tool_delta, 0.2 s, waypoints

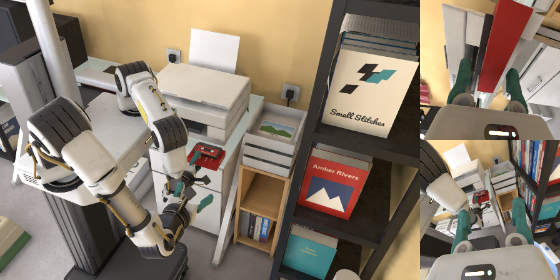R -37 686 602, 39 20 90, 91 8 -41, 72. L -44 917 969, 39 0 92, 0 100 0, 60. Camera 1694, 0 64 77, 100 -1 0

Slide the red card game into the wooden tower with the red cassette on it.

R501500500500500500500 L500499502499501500497
